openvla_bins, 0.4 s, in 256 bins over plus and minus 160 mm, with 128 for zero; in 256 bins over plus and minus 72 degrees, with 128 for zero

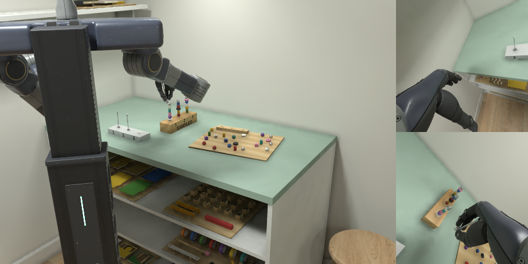R -148 -160 1793, 16 95 29, 54 -32 78, 6, tips 15 36 124, 24 58 125, 6 57 125, -10 42 58, -22 41 52. L -630 -125 1661, 2 93 36, 17 35 -92, 96, tips 15 12 123, 21 -106 124, 4 -106 125, -13 -107 122, -28 -104 102. Base. Camera 683, -2 -93 -36

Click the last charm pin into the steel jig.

96 145 128 126 130 127 0 127 128 128 127 127 128 128 128 129 128 128 128 128 128 128 128 128 128 128 128 128 255 128 128 128 128 128 128 128 128 128 128 128 128 128 128 128 128 128 128
